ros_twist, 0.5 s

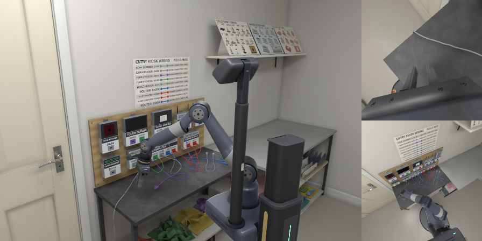R 403 438 110, 3 26 -97, 99 -12 0, 26. Base. Camera -828 842 820, 85 -46 -27, -48 -88 0

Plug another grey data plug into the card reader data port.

twist: {linear: {x: -0.027, y: 0.141, z: -0.018}, angular: {x: -0.30, y: -0.06, z: 0.99}}
gripper: {position: 0.026}
cmd_vel: {linear: {x: 0.000, y: 0.000}, angular: {z: 0.000}}
